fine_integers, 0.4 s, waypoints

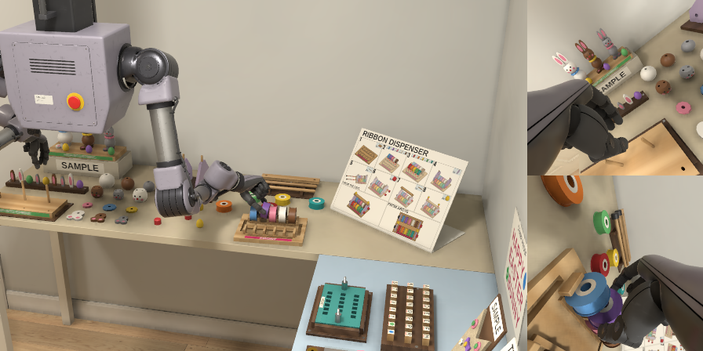R 361 -447 869, 2 -68 -73, 100 -1 4, 31, tips 15 14 124, 23 76 125, 5 45 63, -12 43 56, -28 41 51. L 312 324 975, 0 0 -100, -100 0 0, 20, tips 15 -30 125, 22 -65 126, 5 -64 125, -11 -40 67, -27 -37 59. Base. Camera -1583 -865 1849, 90 19 -40, 21 -98 0
36108,-44745,86860,18016,17490,-6621,3094,1527,1429,12430,2310,7594,12540,500,4453,6278,-1182,4327,5552,-2782,4052,5112,31234,32366,97472,-22211,22210,11,2000,1519,-2950,12463,2202,-6457,12562,500,-6443,12524,-1128,-3992,6654,-2700,-3740,5936,0,0,0

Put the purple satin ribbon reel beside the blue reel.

36106,-44043,85713,17058,16617,-7523,1573,2067,4938,11432,2013,4226,11431,500,4459,6278,-1162,4336,5554,-2763,4063,5113,31254,32334,97476,-22218,22213,-9,2017,1527,-2937,12464,2206,-6404,12578,500,-6396,12544,-1126,-4066,6607,-2671,-3747,5928,-4,-10,3
